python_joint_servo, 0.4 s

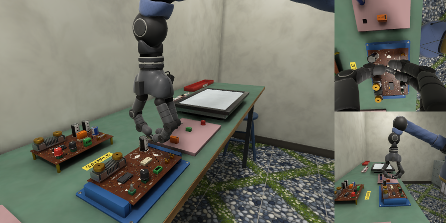R joints 116 6 -106 107 -71 21 7, 628 156 89, 1 0 -100, -100 -7 -1, 13, tips 0 -22 159, 15 5 159, -15 22 160. Torso joints 524. Camera 279 472 311, 65 -69 -31, -73 -69 -1
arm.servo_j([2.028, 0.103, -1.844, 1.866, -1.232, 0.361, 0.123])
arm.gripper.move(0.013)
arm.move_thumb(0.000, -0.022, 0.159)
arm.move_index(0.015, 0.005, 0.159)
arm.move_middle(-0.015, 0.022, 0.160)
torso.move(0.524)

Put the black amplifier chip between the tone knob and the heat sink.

arm.servo_j([1.966, -0.009, -1.758, 1.777, -1.310, 0.331, 0.908])
arm.gripper.move(0.000)
arm.move_thumb(0.000, -0.019, 0.157)
arm.move_middle(-0.015, 0.017, 0.158)
